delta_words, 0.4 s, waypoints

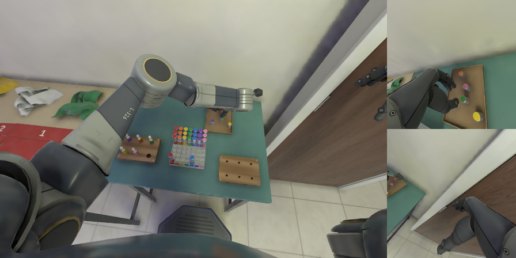R 464 340 297, 0 100 0, 12 0 99, 96, tips 15 -12 123, 21 106 124, 4 106 125, -13 107 122, -28 104 102. L 119 624 467, 0 100 0, 44 0 -90, 24, tips 15 -27 124, 24 -66 126, 6 -67 126, -10 -40 66, -22 -39 60. Base. Head 7 59. Camera 1550, 0 86 51, 100 0 0

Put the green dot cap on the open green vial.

R right 0 tipaway 0 L right 13 near 5 ccw 13 open 1t500500500i499500500r500500499l500500500 B500500500
